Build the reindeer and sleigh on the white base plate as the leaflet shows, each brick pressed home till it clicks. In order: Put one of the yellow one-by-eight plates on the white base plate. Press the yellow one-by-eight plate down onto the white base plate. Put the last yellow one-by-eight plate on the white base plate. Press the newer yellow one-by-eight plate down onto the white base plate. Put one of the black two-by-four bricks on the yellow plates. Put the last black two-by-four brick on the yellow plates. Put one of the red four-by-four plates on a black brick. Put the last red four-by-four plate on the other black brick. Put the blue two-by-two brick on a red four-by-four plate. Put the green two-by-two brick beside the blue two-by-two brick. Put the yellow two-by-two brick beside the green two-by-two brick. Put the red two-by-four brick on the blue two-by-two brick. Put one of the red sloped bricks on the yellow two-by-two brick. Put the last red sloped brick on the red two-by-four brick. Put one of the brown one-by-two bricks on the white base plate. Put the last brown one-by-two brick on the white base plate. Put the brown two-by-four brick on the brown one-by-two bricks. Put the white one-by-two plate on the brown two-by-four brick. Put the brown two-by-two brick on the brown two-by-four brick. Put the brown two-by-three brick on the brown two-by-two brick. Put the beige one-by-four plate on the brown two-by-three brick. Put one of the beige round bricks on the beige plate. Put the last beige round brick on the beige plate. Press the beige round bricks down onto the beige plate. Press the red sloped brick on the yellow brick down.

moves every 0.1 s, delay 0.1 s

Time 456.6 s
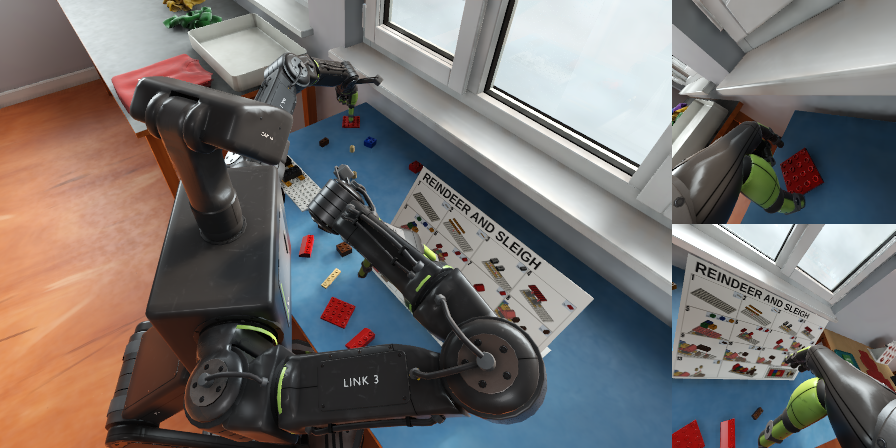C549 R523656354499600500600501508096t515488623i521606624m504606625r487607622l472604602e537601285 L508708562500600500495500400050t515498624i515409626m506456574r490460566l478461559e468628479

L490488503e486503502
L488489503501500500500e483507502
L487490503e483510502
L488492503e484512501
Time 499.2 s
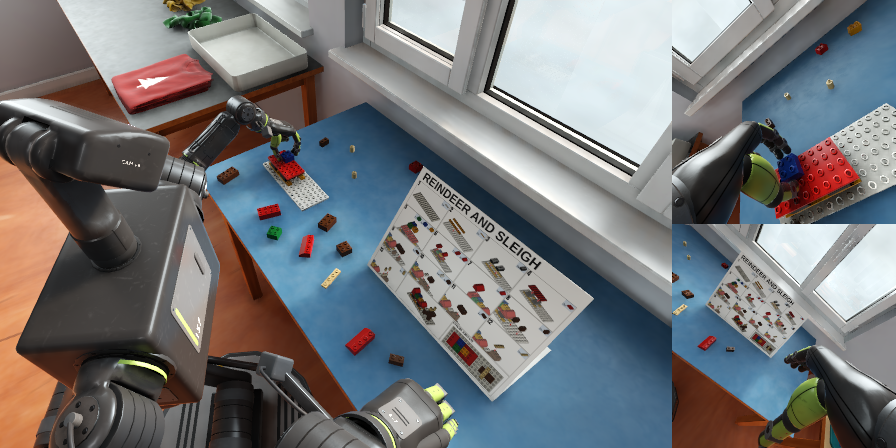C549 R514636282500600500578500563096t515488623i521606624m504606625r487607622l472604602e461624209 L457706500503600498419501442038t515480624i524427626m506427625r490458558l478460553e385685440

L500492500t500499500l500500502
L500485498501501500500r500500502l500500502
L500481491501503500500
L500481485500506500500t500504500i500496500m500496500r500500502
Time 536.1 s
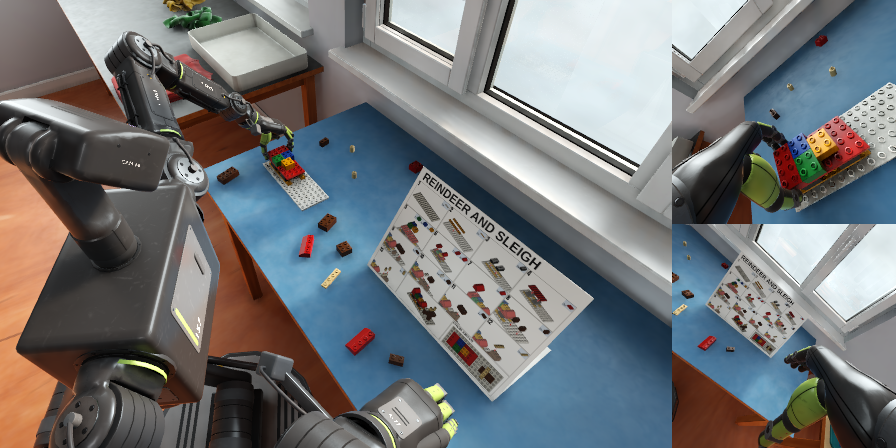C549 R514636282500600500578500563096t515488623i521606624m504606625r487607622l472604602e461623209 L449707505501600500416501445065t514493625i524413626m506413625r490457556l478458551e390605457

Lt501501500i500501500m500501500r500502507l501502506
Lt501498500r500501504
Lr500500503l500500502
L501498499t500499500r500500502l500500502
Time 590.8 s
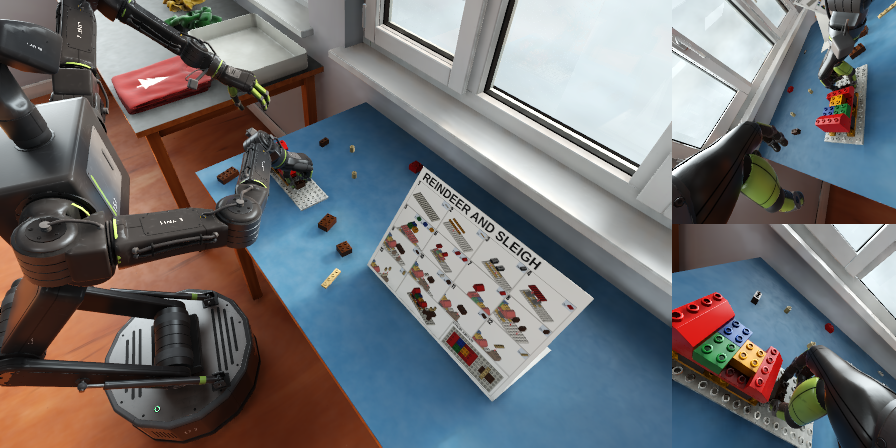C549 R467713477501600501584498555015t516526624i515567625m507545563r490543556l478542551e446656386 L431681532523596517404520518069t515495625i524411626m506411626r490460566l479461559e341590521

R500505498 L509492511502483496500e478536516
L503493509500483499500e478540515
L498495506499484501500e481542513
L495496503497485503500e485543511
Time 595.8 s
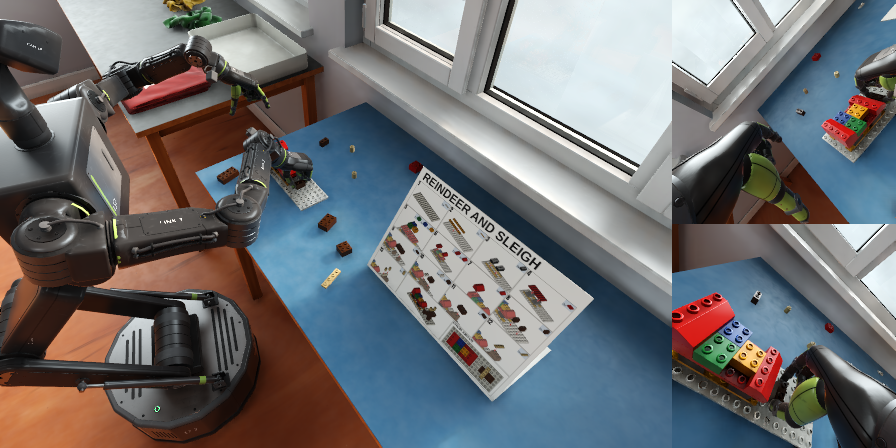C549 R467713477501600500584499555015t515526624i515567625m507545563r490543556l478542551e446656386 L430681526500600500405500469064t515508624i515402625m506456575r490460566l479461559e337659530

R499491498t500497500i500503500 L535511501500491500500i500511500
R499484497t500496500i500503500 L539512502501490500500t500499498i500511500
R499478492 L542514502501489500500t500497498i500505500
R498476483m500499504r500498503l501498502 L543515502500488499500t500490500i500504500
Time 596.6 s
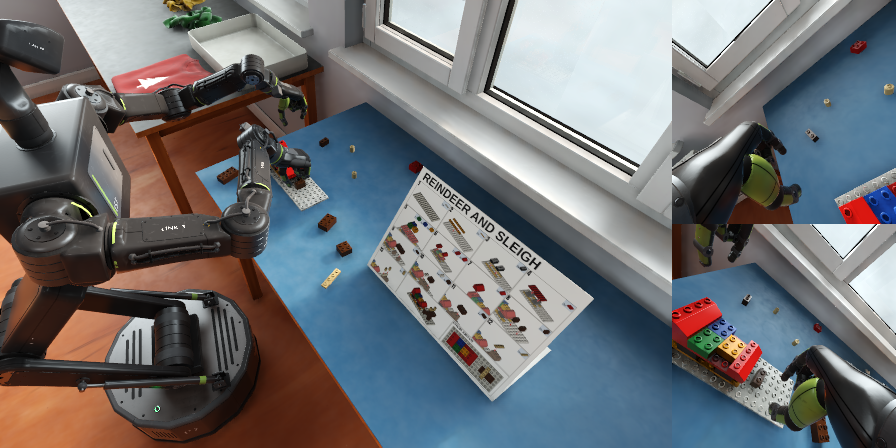C549 R466701466502600501582498557022t515521624i515572625m507543569r490541560l478540554e453651373 L465693528499600500419499442031t515486624i515424625m506456574r490460566l479461559e374672519

R496490449499495501500r500500502l500500502 L533513503500491499500t501486498i501509498m500500499r500500498l500500499
R496490449500495501500r500500502 L529512503501492499500t500502500i499491501m500500502r500500501l500500501
R496490449500495501500m499500501r500500502l501500502 L523511502501494499500i499492501
R496490448499495500500r500500502e497490447 L518511501500496500500t499506501m500500501
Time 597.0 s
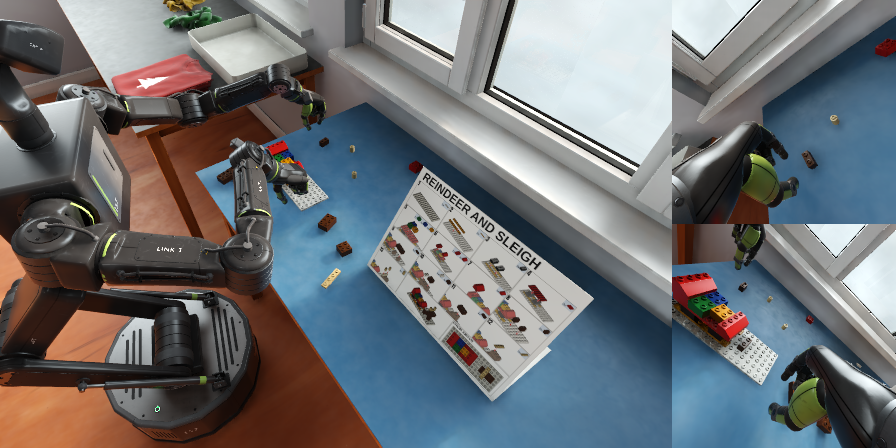C549 R465696444501600501578499563022t515521624i515572625m507543573r490541563l478539558e457649351 L480699529499600500427499431017t516477624i516432624m506457573r490460565l479461559e388671511

R496490448499494501500m500500501 L511511501500497500500
R496490449499494501500r500499501l500500501 L506510500501499499500
R496490449500495501500r500499501 L501507500
R496490449500495501500
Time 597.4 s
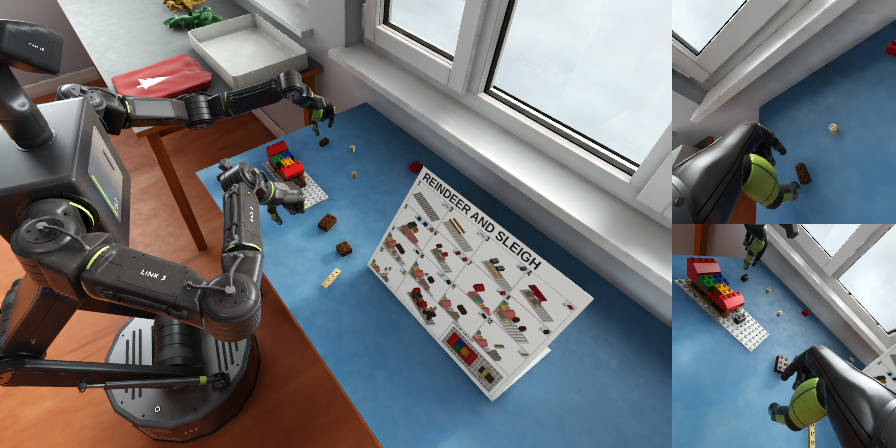C549 R464692421501600500573499569022t515521624i515572625m506543574r490541565l479539559e454645327 L486704530499600500430499428028t515483624i515424625m506456574r490460566l479461560e393670507

R496490448499495501500
R496490449499495500500
R497490452500495500500e466487453
R497491455500495501500e465488460
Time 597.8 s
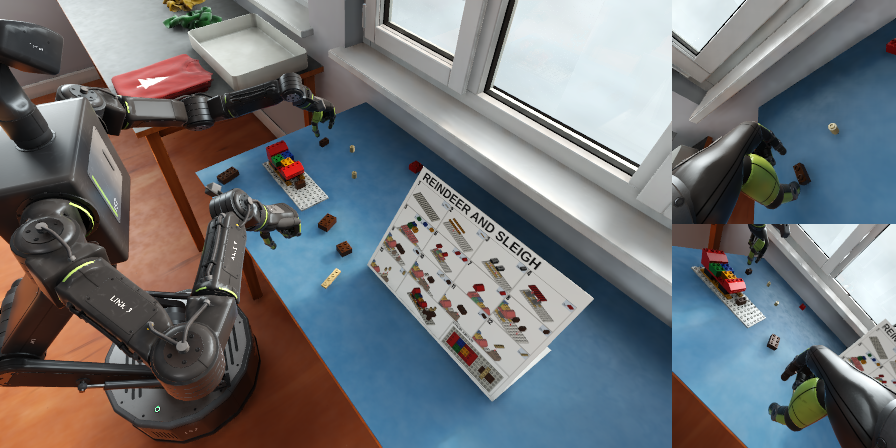C549 R463688399501600500567499574022t515521624i515572625m506543574r490540566l479539560e442642304 L486705530500600500430500429028t515483625i515424625m506456574r490460566l479461560e393671507

R497492460499496501500e467489466
R497493464499497500500
R497493470500498500500
R497494475500498501500
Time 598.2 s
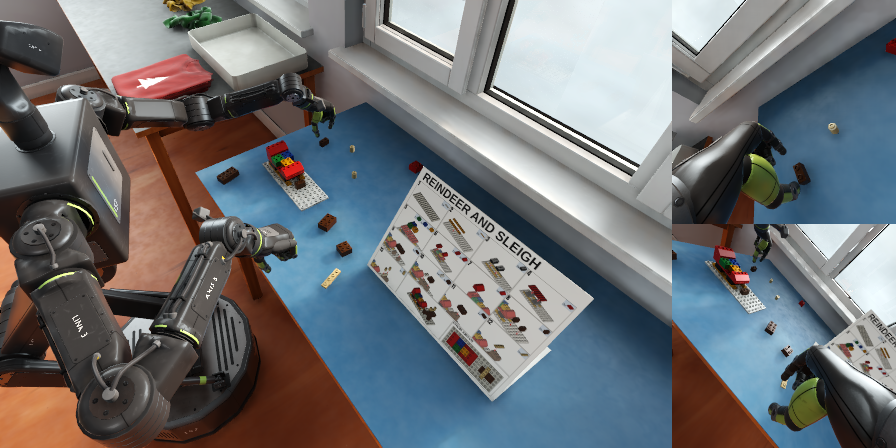C549 R462685381501600500563500578022t515521624i515572625m506543574r490540566l479539560e427637288 L486705530500600500430500429028t515483625i515424625m506456574r490460566l479461560e393671507

R498496480 L500499500
R499497485500499500500
R499498492
hold
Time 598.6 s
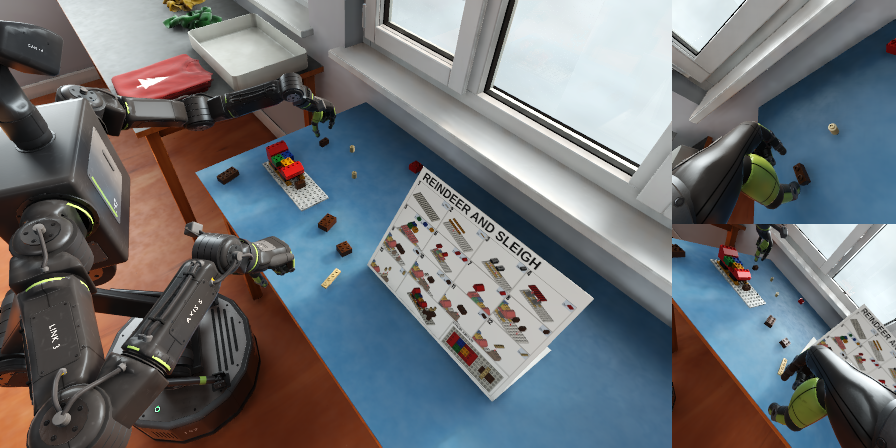C549 R461683372501600500561499579022t515521624i515572625m506543574r490540566l479539560e418635282 L486705530500600500430500429028t515483625i515424625m506456574r490460566l479461560e393671506

hold
hold
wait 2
R498499501 L498499501
hold
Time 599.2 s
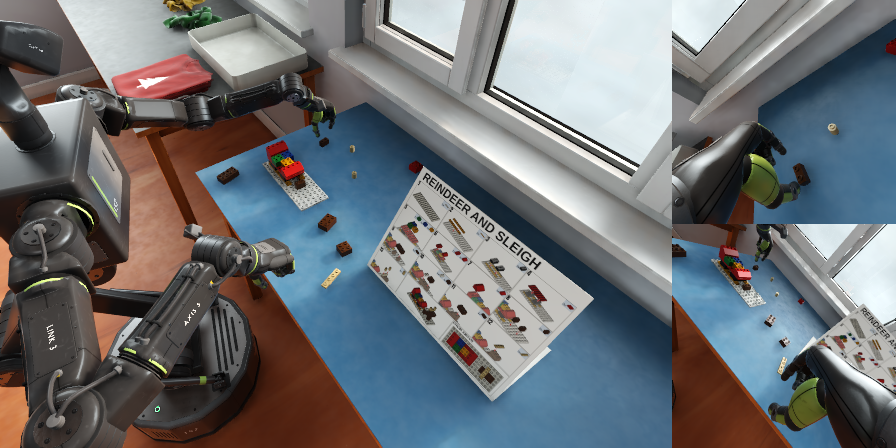C549 R461683372500600500561500579022t515521624i515572625m506543574r490540566l479539560e417635281 L486705530500600500430500429028t515483625i515424625m506456574r490460566l479461560e393671506

hold
hold
L498505500
L497512499
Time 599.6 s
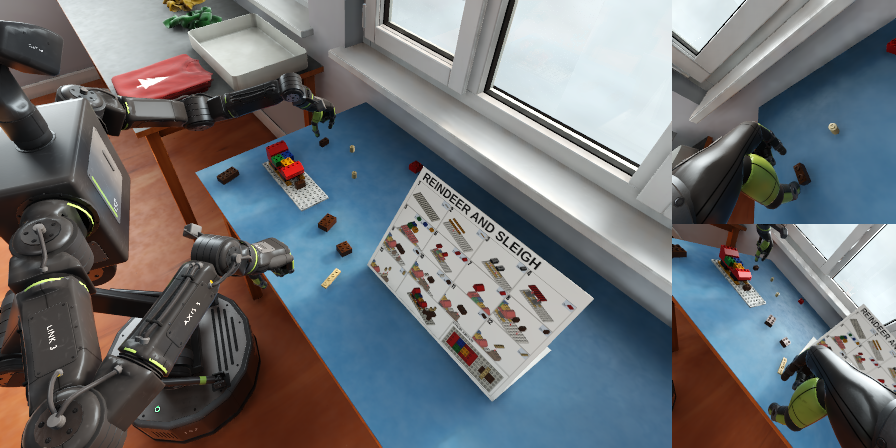C549 R461683372500600500561500580022t515521624i515572625m506543574r490540566l479539560e418635281 L486705530500600500430500429028t515483625i515424625m506456574r490460566l479461560e393671507

L497517499499501500500
L498517499
L498514500
L499510500t500494500i500505500
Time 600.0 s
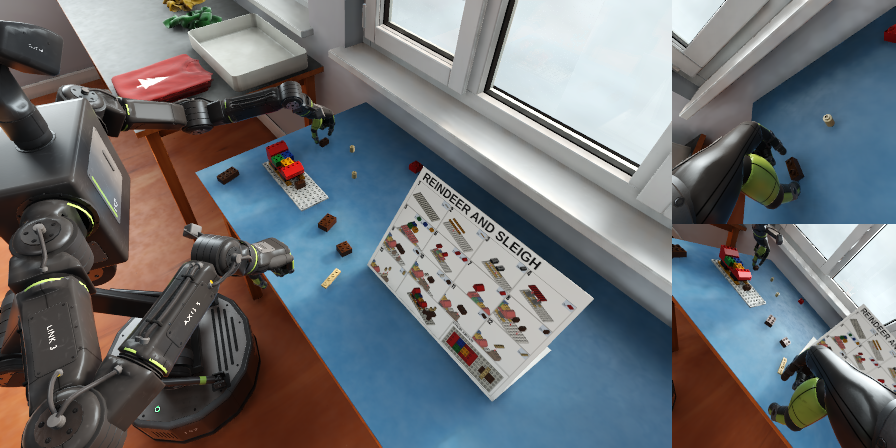C549 R461683372500600500561500579022t515521624i515572625m506543574r490540566l479539560e418635281 L485713530499600500429499429028t515483625i515424625m506456574r490460566l479461560e392674506

L499505500
L499501500t500494500i500505500
L499500500t500495500i500505500
L499500500t500496500i500505500
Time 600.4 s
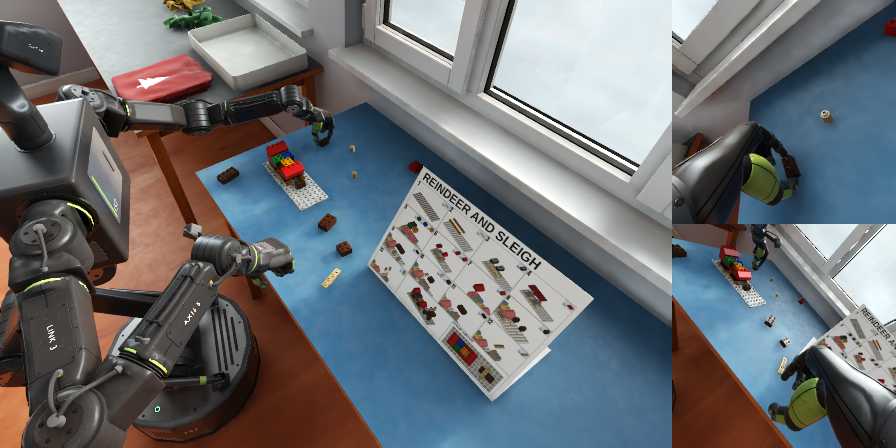C549 R461683372500600500561500579022t515521624i515572625m506543574r490540566l479539560e418635281 L485715530499600500429499429019t515476625i515429625m506457574r490460566l479461560e391675505

L500500500t500496500i500505500
Lt500497499i500504499
L499496500t501491498i501509498m500500498r500500498l500500498
L499491500t501485496i502514496m500500497r500500497l501500497
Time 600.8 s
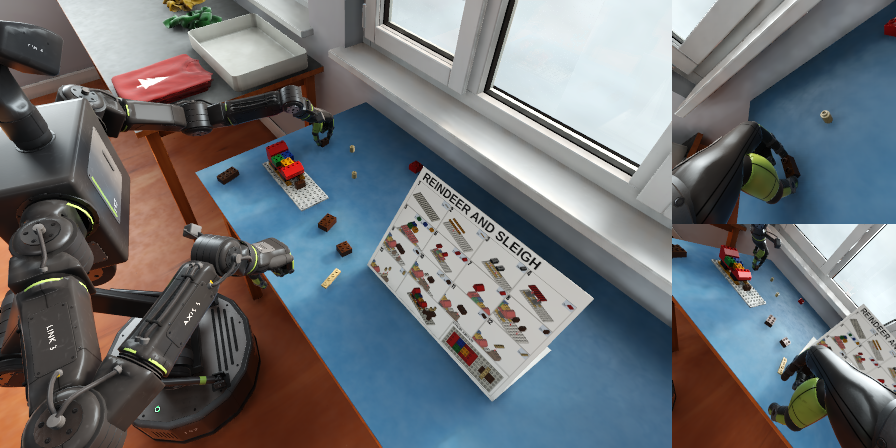C549 R461683372500600500561500579022t515521624i515572625m506543574r490540566l479539560e418635281 L485715530499600500429499429016t515475625i515432626m506457574r490460566l479461560e392675505

L499486501t501484496i502515496m500500497r500500497
L499484500t501483496i502516496m500500497r500500497l501499497
L499483500m500500497r500500497
L499484500m500500497r500500497l500500498
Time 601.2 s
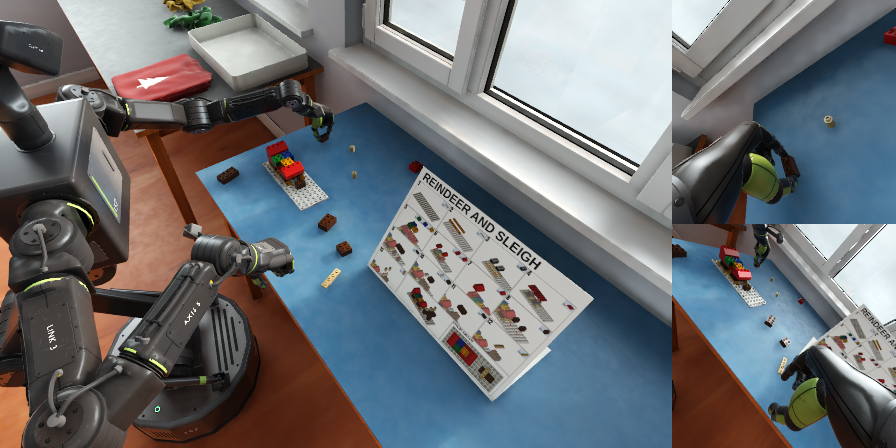C549 R461683372500600500561500579022t515521624i515572625m506543574r490540566l479539560e418635281 L485710530500600500429499429014t515473624i515432625m507456570r490460562l479460556e392674506

L499490501m500500497r500500497l500500498
hold
Lm500500497r500499497l500499498
hold
L499498499
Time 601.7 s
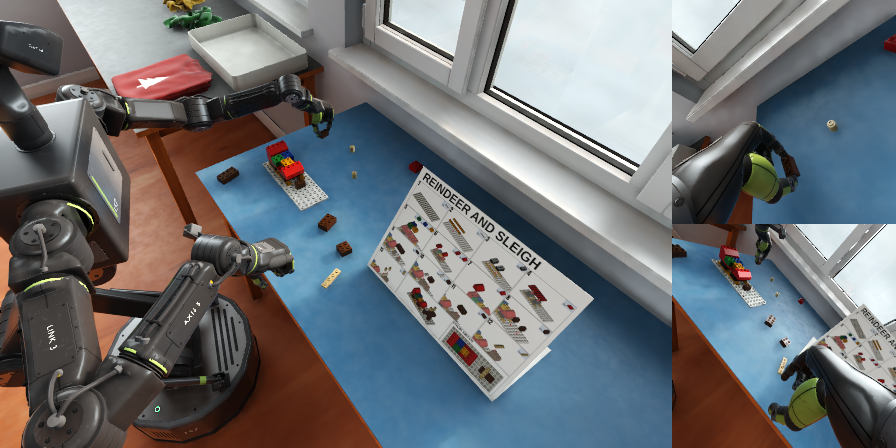C549 R461683372500600500561500579022t515521624i515572625m506543574r490540566l479539560e418635281 L485707530500600500429499429014t515473624i515432626m507456565r490459558l479459553e392672507

L498494494i503517495m500499498r499499499l500499499
L496489487500501499500
L495489478500502499500
L493491469500502500500i502516495r500499499e496504500
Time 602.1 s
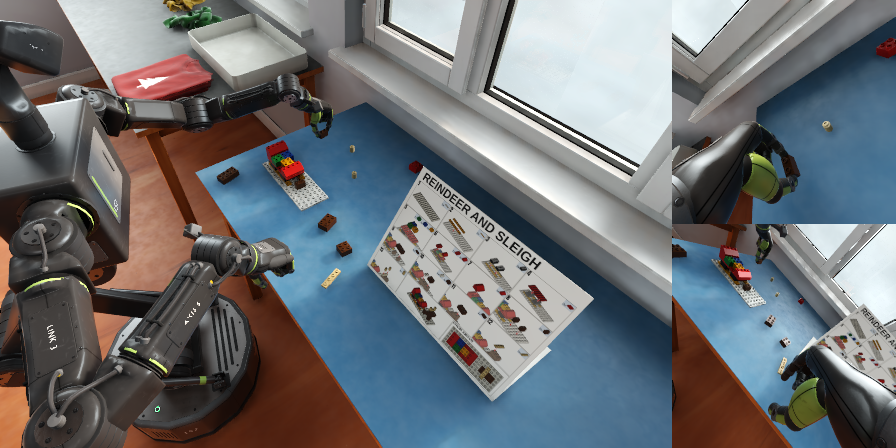C549 R461683372500600500561500579022t515521624i515572625m506543574r490540566l479539560e418635281 L485704526500600500429500430014t515473624i516432626m507455563r490458557l478458551e392673507

L492493460500504500500
L491494455500505500500
L491496452500505500500
L490498451500505500500
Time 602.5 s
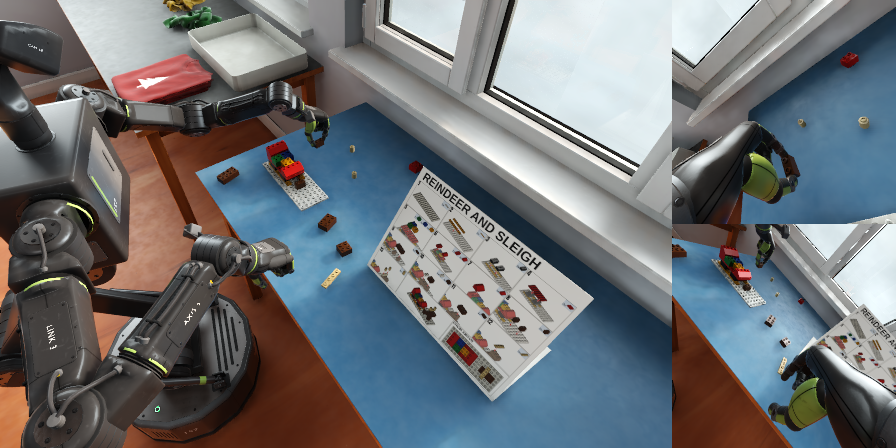C549 R461683372500600500561500579022t515521624i515572625m506543574r490540566l479539560e418635281 L482701508501600500425501434015t515474624i515433625m507455563r490457556l478458551e390676506

L490501451499505500500
L491504452499505500500
L492506455500505499500
L492508459500504500500
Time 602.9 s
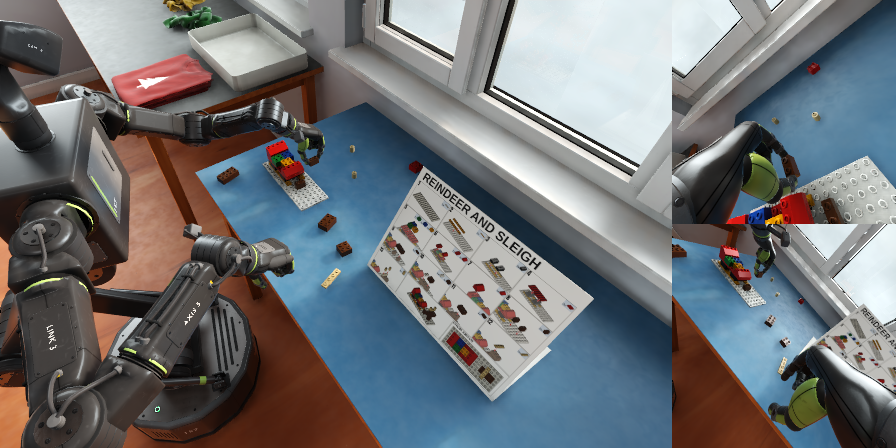C549 R461683372500600500561500579022t515521624i515572625m506543574r490540566l479539560e418635281 L478702487502600500420501440015t515474624i515433625m507455563r490457556l478458551e390681500

R499499501 L493508465499503500500
L494508470499503500500e501506490
L494509475e501505493
L495509481500502500500e500506493
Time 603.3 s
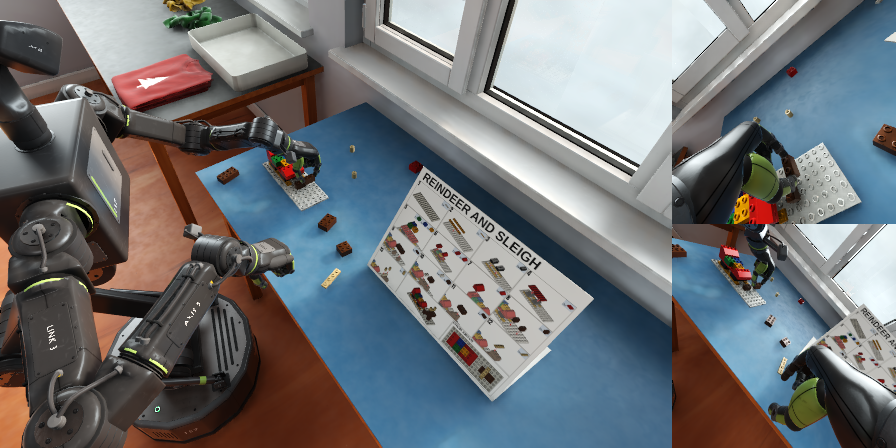C549 R461683372500600500561500579022t515521624i515572625m506543574r490540566l479539560e418635281 L475706472502600500417502444015t515474624i515433625m507455563r490457556l478458551e391685495

L497509489
L498508495t503484496
L499505499
hold
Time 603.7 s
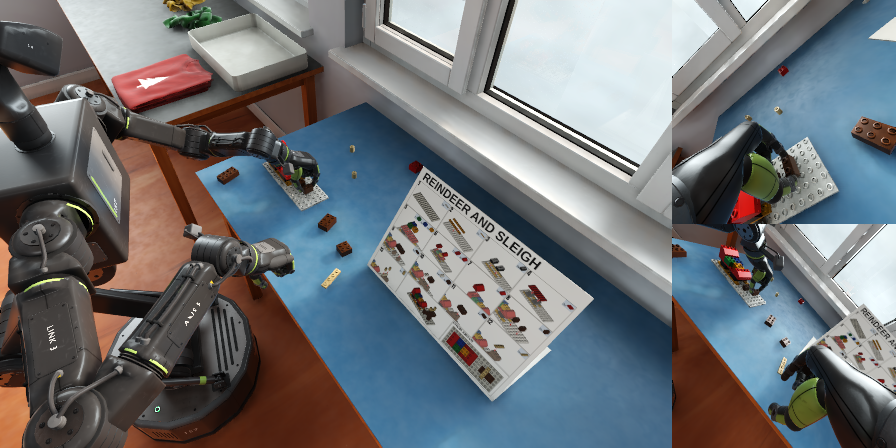C549 R461683372500600500561500579022t515521624i515572625m506543574r490540566l479539560e418635281 L474710467502600500417501445015t516474625i515433625m507455563r490457556l478458551e391688492

hold
hold
hold
L499500497500502501500
L499502495501503502500t501483495
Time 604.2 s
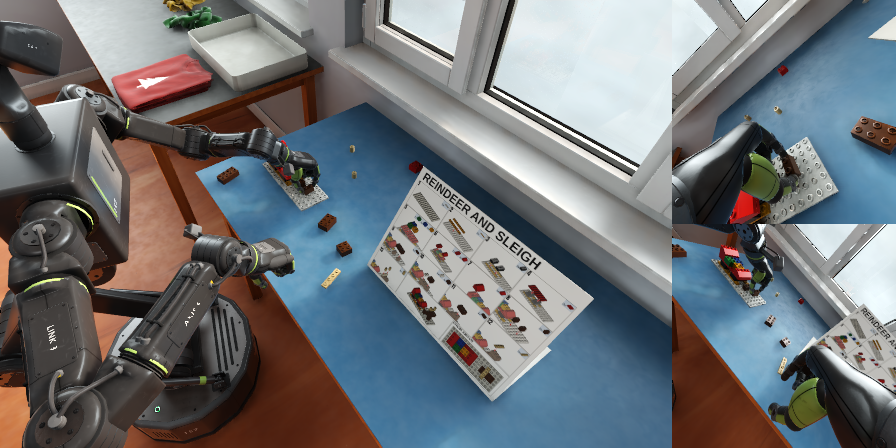C549 R461683372500600500561500580022t515521624i515572625m506543574r490540566l479539560e418635281 L474710467502600500416501445015t516474625i515433625m507455563r490457556l478458551e390688492

L499503496501502502500
L499503499
L499503501
L499503501
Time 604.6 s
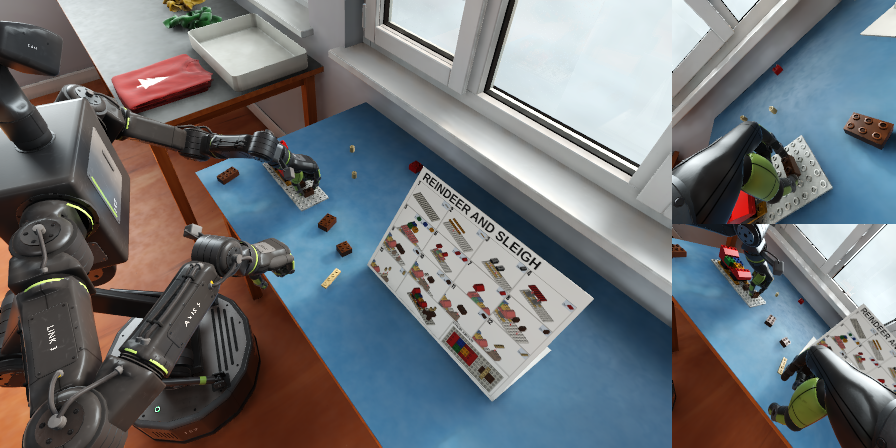C549 R461683372500600500561500579022t515521624i515572625m506543574r490540566l479539560e418635281 L475712466499600501415500447014t516473624i515432625m507455563r490457556l478458551e391688491

L499503501
L498504500t500484496
L498507501
L498508501
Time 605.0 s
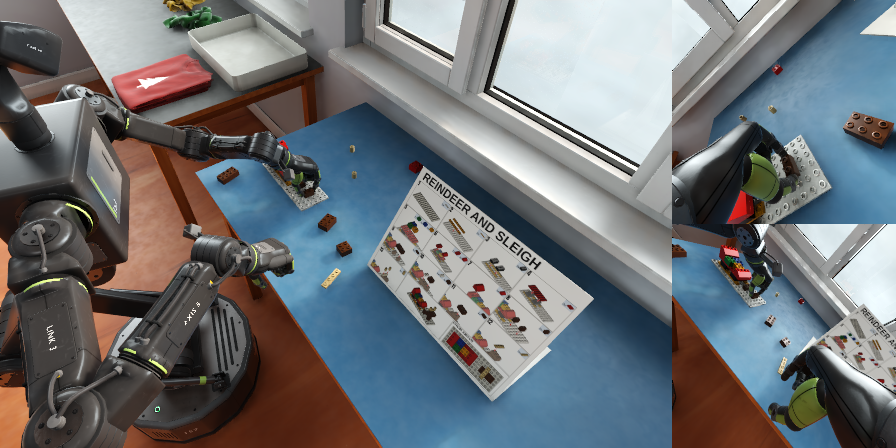C549 R461683372500600500561499579022t515521624i515572625m506543574r490540566l479539560e418635281 L475713465500600501415500447014t516473624i515432625m507455563r490457556l478458551e391688491

L498508501
hold
hold
hold
L499501501
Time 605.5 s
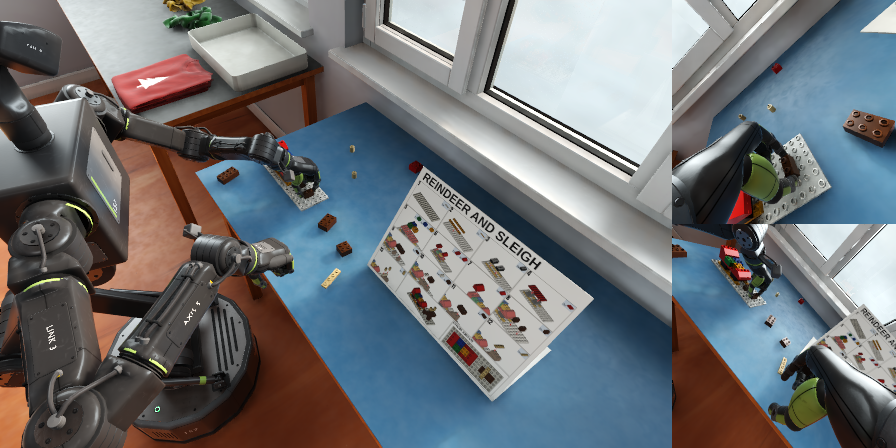C549 R461683372501600500561499580022t515521624i515572625m506543574r490540566l479539560e418635282 L474714466500600501415500447015t515474624i515433625m507455563r490457556l478458551e390689491

L499499501t501488497i502512497
L499499501t500496499i500504499
L499499500t500501500i500499500
Lt500503500i500497500
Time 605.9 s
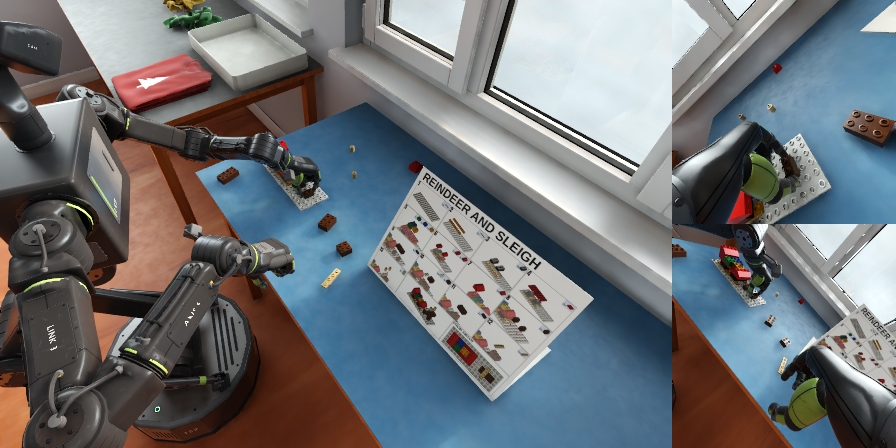C549 R461683372500600500561500579022t515521624i515572625m506543574r490540566l479539560e418635281 L474714466499600501415500447016t515475624i515432625m507455563r490457556l478458551e391688491

Lt500503500i500497500
hold
Lt500502500m500501502r500501502l500501501
Lm500501506r500501504l501502503
L499498501l501503504
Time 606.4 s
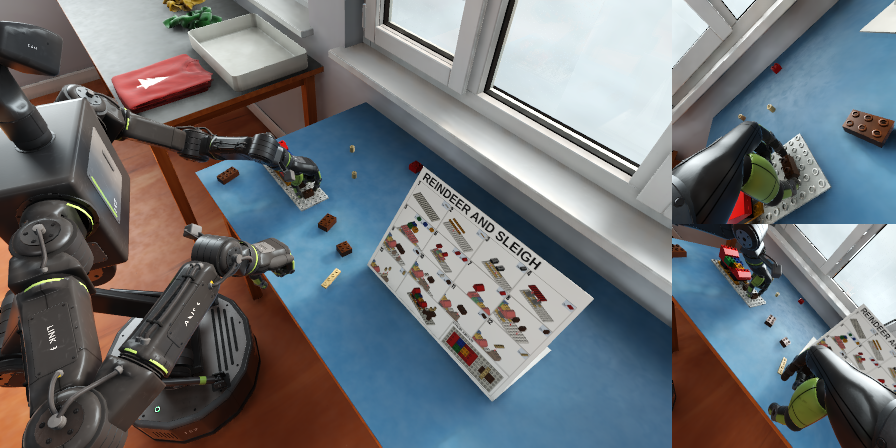C549 R461683372500600500561500579022t515521624i515572625m506543574r490540566l479539560e418635281 L474714466499600501415500447021t515478624i515429625m507456564r490458556l478459552e391689491

L499493501i500499500m500500506r500501506l501501505
L499488501m500500505
L499483500m500500504r500501505l500500503
L499480500t500506500i500494500r500500502
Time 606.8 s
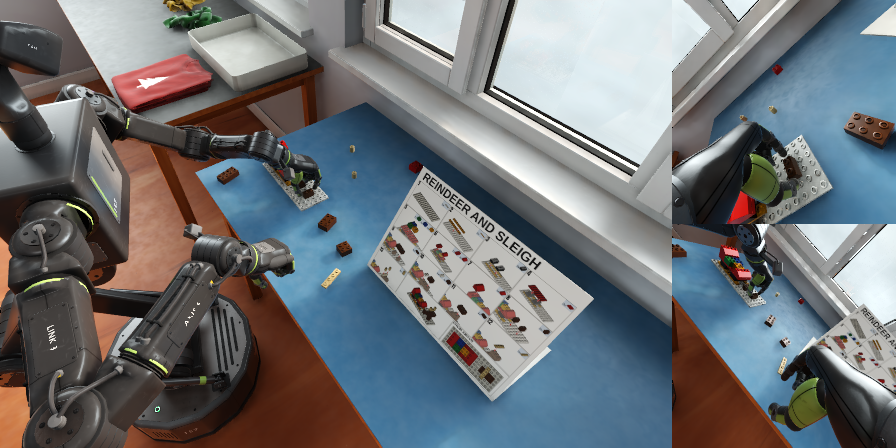C549 R461683372500600500561500579022t515521624i515572625m506543574r490540566l479539560e418635281 L474712466499600501415500447021t515479624i515428625m507457571r490459563l479461557e391688491

L498481501t500517500i500483500m500500501r500500502l500500502
L498486501
L499496501
L499505500
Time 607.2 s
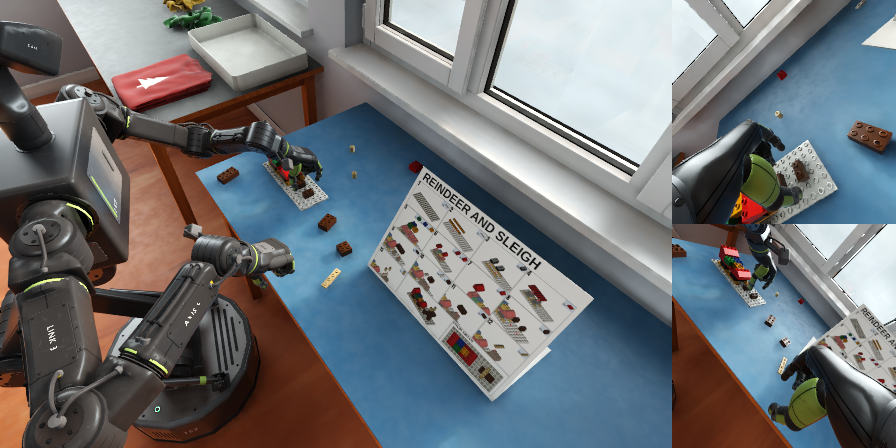C549 R461683372500600500561500579022t515521624i515572625m506543574r490540566l479539560e418635281 L474704466499600501415500447042t515492625i515413625m507457574r490460566l479461559e394686492

L499506500
L499502501
hold
hold
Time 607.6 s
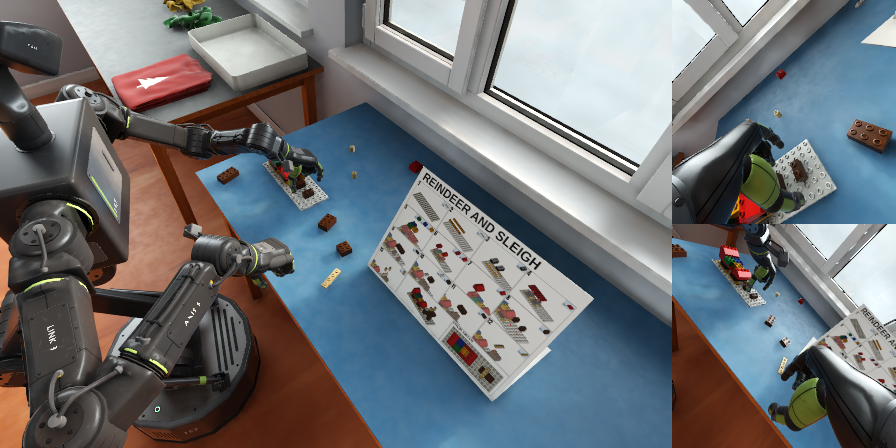C549 R461683372500600500561500579022t515521624i515572625m506543574r490540566l479539560e418635281 L474706466499600501415500447047t515496624i515411625m507457574r490460566l479461560e393686491

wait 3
L499499501m500500501
hold
hold
Li500499501
Lt500504500i502495501m499499511
Lt500510500i505492501m498489532
Lt500514499i506490500m499461546
